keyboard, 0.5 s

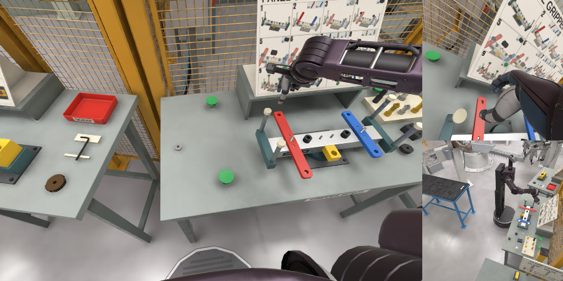R 212 406 451, -7 100 -4, 27 5 96, 44, tips 13 11 105, 20 68 105, 6 68 105, -8 34 55, -18 33 50. Base. Head -8 55. Camera 602, 0 82 57, 100 0 0

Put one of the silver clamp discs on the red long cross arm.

> a93 f3 s4 i1 q20 l1 x1
